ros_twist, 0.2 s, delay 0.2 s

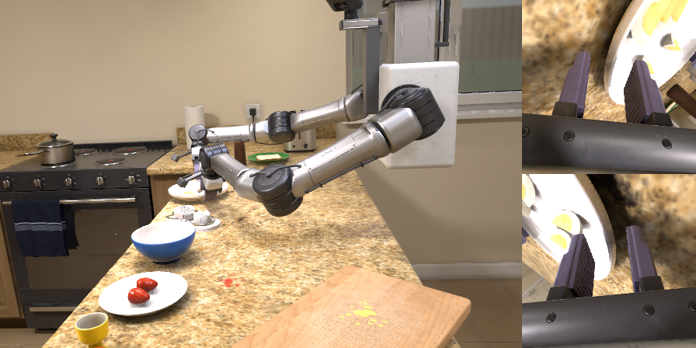R 685 -294 41, -8 60 -80, 10 -79 -60, 33. L 619 -81 41, 27 -54 -79, 36 -71 61, 35. Base. Camera 337 1318 442, 7 -97 -24, -100 -6 -5

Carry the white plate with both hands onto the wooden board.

right_twist: {linear: {x: -0.001, y: 0.010, z: -0.010}, angular: {x: 0.00, y: 0.00, z: 0.00}}
right_gripper: {position: 0.024}
left_twist: {linear: {x: 0.006, y: -0.006, z: -0.013}, angular: {x: 0.00, y: 0.00, z: 0.00}}
left_gripper: {position: 0.024}
cmd_vel: {linear: {x: 0.000, y: 0.000}, angular: {z: 0.00}}
